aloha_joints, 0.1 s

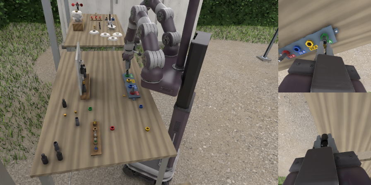R joints 28 34 20 94 0 32 -149, 420 -381 129, -1 1 -100, 86 51 -1, 24. L joints -47 45 12 94 0 28 47, 351 -125 94, 0 0 -100, 0 -100 0, 10. Torso joints 807. Base. Camera -189 1074 815, 27 -76 -59, -92 -39 8
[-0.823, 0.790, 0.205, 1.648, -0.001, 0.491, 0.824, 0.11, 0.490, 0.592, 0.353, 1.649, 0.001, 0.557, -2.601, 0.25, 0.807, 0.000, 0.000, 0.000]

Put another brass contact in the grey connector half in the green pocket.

[-0.819, 0.796, 0.206, 1.643, 0.000, 0.490, 0.820, 0.00, 0.490, 0.592, 0.353, 1.648, 0.001, 0.558, -2.601, 0.15, 0.807, 0.000, 0.000, -0.001]
